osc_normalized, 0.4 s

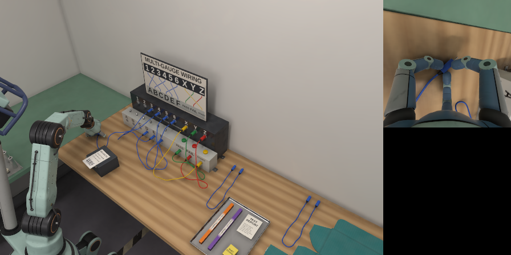R 517 322 9, 42 30 -86, 85 -46 25, 19, tips 0 -17 133, 15 9 133, -16 9 133. Base. Camera -168 -976 1186, 58 50 -65, 64 -77 -3

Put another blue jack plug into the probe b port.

[0.002, 0.000, -0.022, 0.000, 0.000, 0.000, 1.00, 0.000, 0.010, -0.016, -0.021, -0.007, -0.017, 0.019, -0.010, -0.018, 0.000, 0.000, 0.000]
